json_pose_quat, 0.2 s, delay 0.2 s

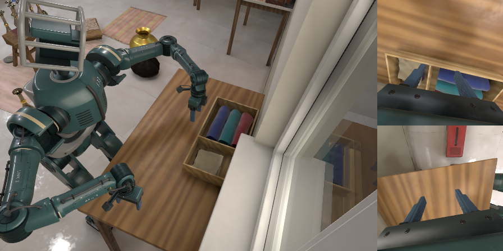R 402 -231 149, 0 0 -100, -100 -8 0, 72. L 465 287 171, 5 -9 -99, 1 100 -9, 72. Base. Camera 717 -555 1102, -21 62 -76, 92 39 6
{"right": {"position": [0.402, -0.231, 0.149], "rotation": [0.002, 0.735, -0.678, 0.000], "gripper": 0.072}, "left": {"position": [0.465, 0.287, 0.171], "rotation": [0.026, 0.006, 0.999, -0.044], "gripper": 0.072}, "base": [0.000, 0.000, 0.000]}

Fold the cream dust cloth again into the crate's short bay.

{"right": {"rotation": [0.002, 0.736, -0.678, 0.001]}, "left": {"position": [0.403, 0.325, 0.178], "rotation": [0.042, 0.006, 0.998, -0.043]}}
